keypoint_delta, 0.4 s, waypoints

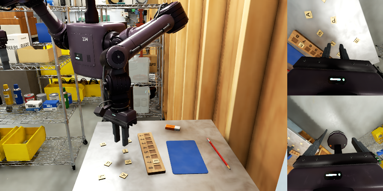R -529 171 766, 0 100 0, -82 0 58, 110. L -82 413 633, 0 100 0, -78 1 63, 28. Camera 1361, 0 36 93, 100 1 0

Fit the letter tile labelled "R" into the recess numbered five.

R499500501501500499501500499 L427509542517500514484500488
